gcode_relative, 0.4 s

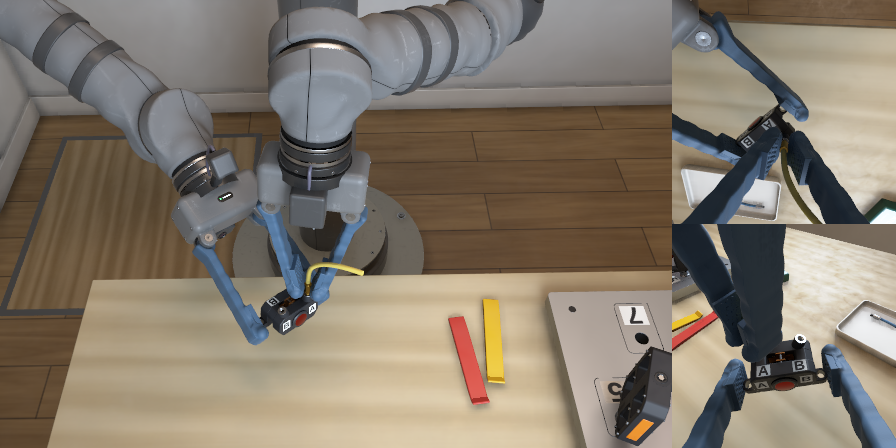R 695 24 87, 68 59 -44, 71 -68 19, 72. L 685 50 128, 19 -7 -98, 6 100 -6, 6. Camera 1055 113 698, -62 -5 -78, -6 100 -2

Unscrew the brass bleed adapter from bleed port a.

T1 G91 G1 X0.0 Y0.0 Z0.0 A0.0 B0.0 C0.0 S62.2
T2 G91 G1 X0.0 Y0.0 Z0.0 A-6.8 B6.3 C44.5 S0.3
